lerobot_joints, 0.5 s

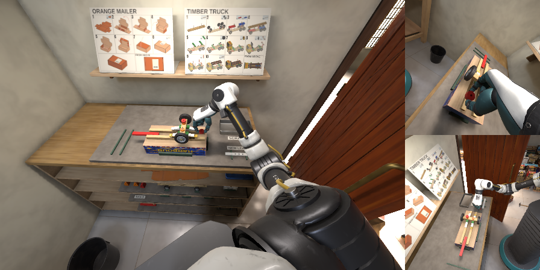R joints 27 36 102 66 -98 -36, 488 -317 196, 0 0 -100, 57 82 0, 10, tips 15 29 124, 15 64 126, 7 45 63, -10 43 56, -21 41 52. Torso joints 445. Base. Head -33 46. Camera 58 -50 689, 59 -37 -72, -54 -84 0
{"j1.pos": 27.2, "j2.pos": 35.6, "j3.pos": 102.0, "j4.pos": 66.4, "j5.pos": -98.4, "j6.pos": -35.9, "grip.pos": 11, "thumb_x.pos": 14.9, "thumb_y.pos": 29.3, "thumb_z.pos": 124.1, "index_x.pos": 15.0, "index_y.pos": 64.0, "index_z.pos": 125.6, "middle_x.pos": 6.6, "middle_y.pos": 45.2, "middle_z.pos": 63.3, "ring_x.pos": -9.9, "ring_y.pos": 42.7, "ring_z.pos": 56.4, "little_x.pos": -21.5, "little_y.pos": 41.2, "little_z.pos": 51.5, "t1.pos": 445.0, "forward.pos": 0.0, "left.pos": 0.0, "turn_left.pos": 0.0, "pan.pos": -32.5, "tilt.pos": 45.9}

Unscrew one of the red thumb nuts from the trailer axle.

{"j1.pos": 20.4, "j2.pos": 32.5, "j3.pos": 96.6, "j4.pos": 61.9, "j5.pos": -90.3, "j6.pos": -44.1, "grip.pos": 0, "thumb_x.pos": 14.8, "thumb_y.pos": 35.4, "thumb_z.pos": 122.0, "index_x.pos": 16.0, "index_y.pos": 56.1, "index_z.pos": 123.5, "middle_x.pos": 6.6, "middle_y.pos": 45.3, "middle_z.pos": 63.8, "ring_x.pos": -9.9, "ring_y.pos": 42.7, "ring_z.pos": 57.3, "little_x.pos": -21.0, "little_y.pos": 41.2, "little_z.pos": 51.6, "t1.pos": 445.0, "forward.pos": 0.0, "left.pos": 0.2, "turn_left.pos": 0.0, "pan.pos": -32.5, "tilt.pos": 45.8}
